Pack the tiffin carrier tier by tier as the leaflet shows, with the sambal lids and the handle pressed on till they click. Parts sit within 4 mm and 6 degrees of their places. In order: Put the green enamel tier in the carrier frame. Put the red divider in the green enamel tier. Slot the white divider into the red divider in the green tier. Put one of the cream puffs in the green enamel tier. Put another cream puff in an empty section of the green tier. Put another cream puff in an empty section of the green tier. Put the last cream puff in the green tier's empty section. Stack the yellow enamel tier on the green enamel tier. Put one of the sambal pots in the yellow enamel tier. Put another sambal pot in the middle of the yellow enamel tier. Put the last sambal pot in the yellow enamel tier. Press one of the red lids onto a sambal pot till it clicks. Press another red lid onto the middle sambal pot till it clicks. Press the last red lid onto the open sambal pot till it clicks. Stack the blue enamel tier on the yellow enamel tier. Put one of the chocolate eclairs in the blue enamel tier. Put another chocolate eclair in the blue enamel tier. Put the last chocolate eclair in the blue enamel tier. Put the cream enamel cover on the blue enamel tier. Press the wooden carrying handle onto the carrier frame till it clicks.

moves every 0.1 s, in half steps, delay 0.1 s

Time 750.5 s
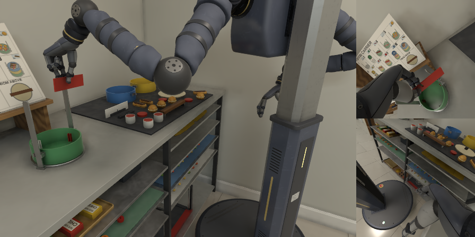C522 R615611533515592464403521513096t515488623i521606624m504606625r487607622l472604602e690537503 L407547446496600492594501467000t515462624i524445626m506448625r490459559l479460553e493534407

L447516446497496501500
L463564464497496501500
L483594482
L496606495
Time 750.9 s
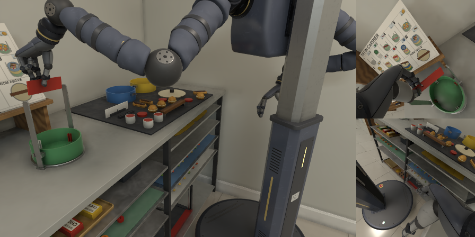C522 R615611533515592464403521513096t515488623i521606624m504606625r487607622l472604602e690537503 L397550436496600491595501470000t515462624i524445626m506448625r490459559l479460553e491533407

L502610501
L502606501
L502594501
L502580501
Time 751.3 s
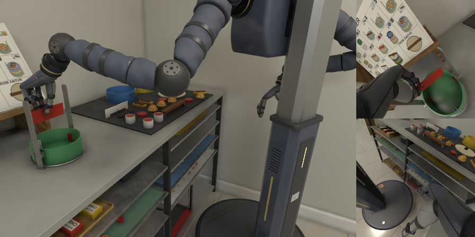C522 R615611533515592464403521513096t515488623i521606624m504606625r487607622l472604602e690537503 L396575435496599491595501470000t515462624i524445626m506448625r490459559l479460553e497541411

L502556501
L502536501
L502516501
hold
